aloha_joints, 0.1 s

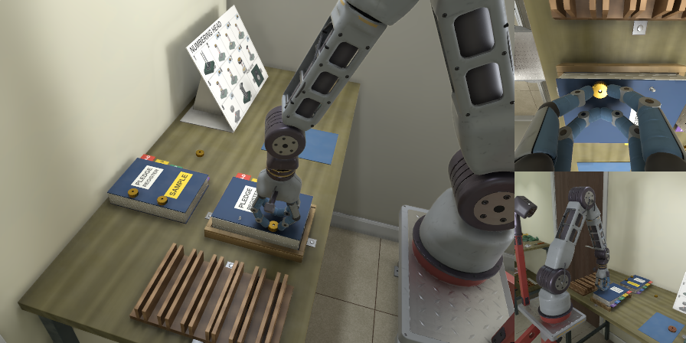R joints -4 23 135 -11 23 14, 645 7 79, 1 -8 -100, 100 1 1, 17, tips 18 -16 146, 18 17 146, -18 5 142, -18 -5 142. Torso joints 447. Base. Camera 548 630 747, 18 -74 -65, -96 -27 5
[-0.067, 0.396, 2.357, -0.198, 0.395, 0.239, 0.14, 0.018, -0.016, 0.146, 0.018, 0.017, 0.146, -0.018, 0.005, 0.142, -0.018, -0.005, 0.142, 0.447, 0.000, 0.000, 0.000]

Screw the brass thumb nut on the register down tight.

[-0.067, 0.397, 2.355, -0.181, 0.416, 0.505, 0.02, 0.018, 0.016, 0.127, 0.018, -0.027, 0.116, -0.018, -0.028, 0.118, -0.018, 0.028, 0.118, 0.447, 0.000, 0.000, 0.000]
